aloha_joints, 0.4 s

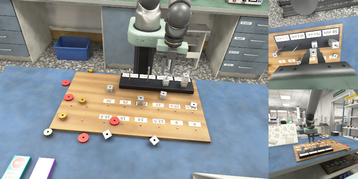R joints -23 28 -15 109 8 45 6, 509 85 117, -2 -2 -100, 4 100 -3, 23. Torso joints 504. Base. Camera 1186 -27 579, -76 -2 -65, -6 100 5
[-0.394, 0.489, -0.256, 1.905, 0.139, 0.793, 0.109, 0.21, 0.504, 0.000, 0.000, 0.000]

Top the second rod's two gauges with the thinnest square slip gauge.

[-0.398, 0.488, -0.240, 1.939, 0.135, 0.764, 0.086, 0.00, 0.505, 0.000, 0.000, 0.000]
